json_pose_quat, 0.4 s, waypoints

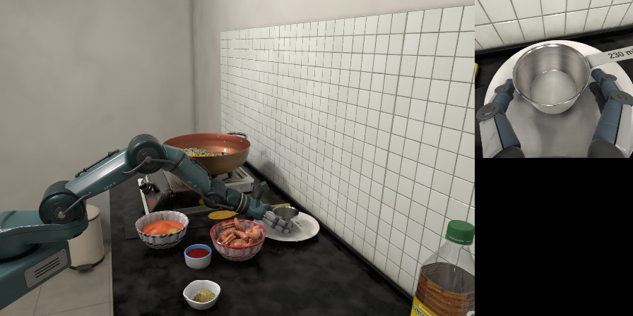R 541 -558 30, 51 -75 -42, -83 -56 0, 92, tips 0 -54 122, 10 53 123, -10 52 123. Camera -405 -855 536, 86 41 -30, 43 -90 0
{"arm": {"position": [0.541, -0.558, 0.030], "rotation": [0.253, 0.744, -0.397, 0.475], "gripper": 0.092, "thumb": [0.000, -0.054, 0.122], "index": [0.010, 0.053, 0.123], "middle": [-0.010, 0.052, 0.123]}}

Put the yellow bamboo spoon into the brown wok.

{"arm": {"position": [0.518, -0.525, 0.049], "thumb": [0.000, -0.053, 0.122]}}
